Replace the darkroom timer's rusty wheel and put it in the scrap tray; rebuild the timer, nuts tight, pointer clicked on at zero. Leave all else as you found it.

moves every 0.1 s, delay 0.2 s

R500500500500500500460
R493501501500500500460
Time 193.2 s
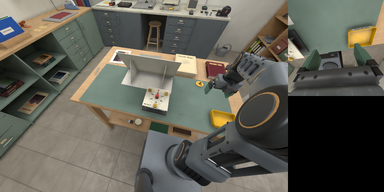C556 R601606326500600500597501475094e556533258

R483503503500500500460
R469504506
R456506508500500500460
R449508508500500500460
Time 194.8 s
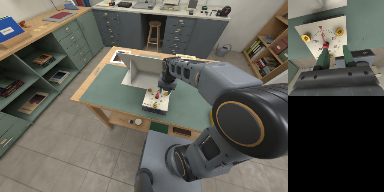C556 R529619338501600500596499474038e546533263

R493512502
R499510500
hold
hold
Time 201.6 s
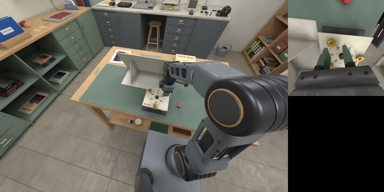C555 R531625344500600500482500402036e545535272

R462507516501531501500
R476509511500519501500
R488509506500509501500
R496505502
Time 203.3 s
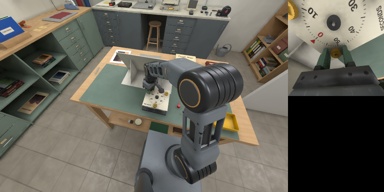C556 R512634351500600500431500427036e537541283

hold
hold
hold
R500500500500496500495
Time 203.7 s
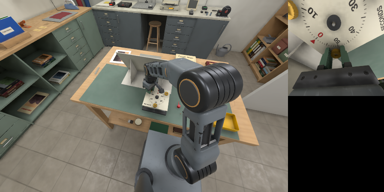C556 R512634351500600500431500427025e537541283

R500500500500477500500
R500500500500457500500
R500500500500447500500
R500500500500445500500
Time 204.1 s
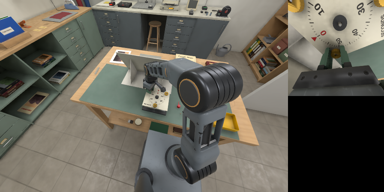C556 R512634351500600500458500409024e537541283

R500500500500445499500
R500500500500445499500
R500500500500445499500
R500500500500445500500
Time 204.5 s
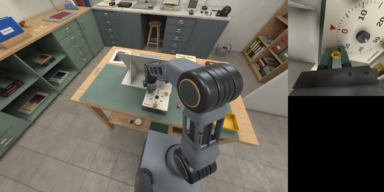C555 R512634351500600500537500407024e537541283

R500500500499444500500
R500500500499444500500
R500500500500445499500
R500500500500445499500
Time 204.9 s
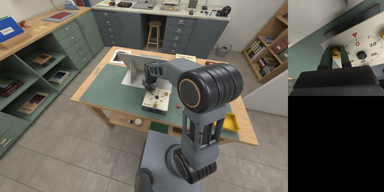C555 R512634351500600500593500464024e537541283

R500500500500445499500
R500500500500444499500
R500500500500444499500
R500500500500444499500
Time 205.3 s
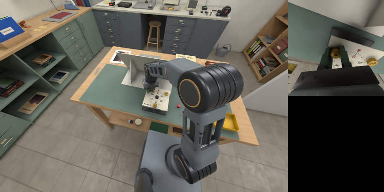C556 R512634351500600501590500543024e537541283

R500500500500445499500
R500500500500445499500
R500500500500444499500
R500499500500444499500
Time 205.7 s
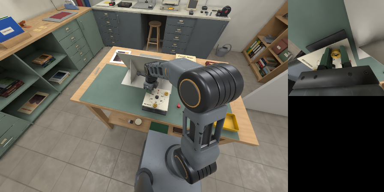C556 R512634351499600500531500595024e537541283

R500500500500445499500
R500500500500448499510
R500500500500467500500
R500500500500487500500
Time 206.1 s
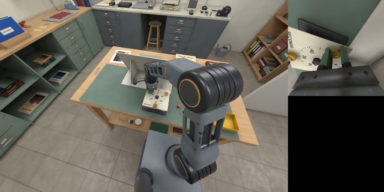C556 R512634351500600500453500588024e537541283

hold
hold
hold
hold
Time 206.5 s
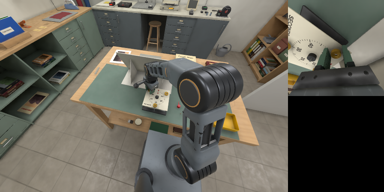C556 R512634351500600500443500582034e537541283

hold
R500499500500521500500
R500499500500542500500
R500500500500551500500
R500500500500552500500
R500500500500552500500
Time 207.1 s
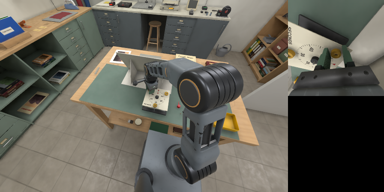C556 R512633351500600500479500598034e537541283

R500500500500551500500
R500500500500551500500
R500500500500551500500
R500500500501551500500
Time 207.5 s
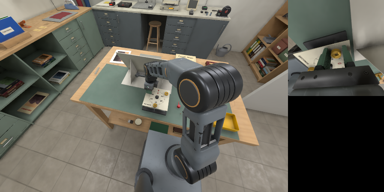C556 R512634351500600500552500585034e537541283

R500500500501551500500
R500500500500552501500
R500500500500551501500
R500500500500551500500
